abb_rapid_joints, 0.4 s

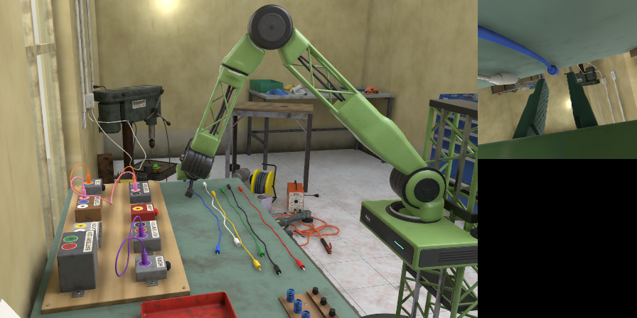R joints 8 43 116 -88 58 -25, 778 -308 871, 5 -86 -50, 100 5 0, 29. Torso joints 550. Base. Camera 882 1216 1374, -18 -95 -27, -98 18 2
MoveAbsJ [8.0,42.8,115.8,-88.1,58.2,-24.6], vmax, fine, tool0;
g_MoveTo 28.5;
Set_torso [550.2];
Set_base [0.0,0.0,0.0];

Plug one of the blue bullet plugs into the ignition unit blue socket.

MoveAbsJ [7.9,44.0,115.9,-88.8,58.1,-23.1], vmax, fine, tool0;
g_MoveTo 24.5;
Set_base [0.0,0.1,0.0];
